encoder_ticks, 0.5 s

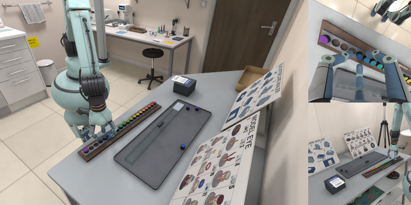R joints 30 30 124 9 21 -122, 335 -200 47, 0 0 -100, 11 99 0, 37, tips 0 -27 146, 23 13 147, -23 13 146. Torso joints 300. Base. Camera 798 -527 604, -44 69 -58, 84 55 2
2385,2395,3457,2151,2284,662,37,0,-27,146,23,13,147,-23,13,146,300,0,0,2048

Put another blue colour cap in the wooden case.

2285,2380,3342,2100,2407,815,37,0,-27,146,23,13,147,-23,13,146,300,0,0,2048
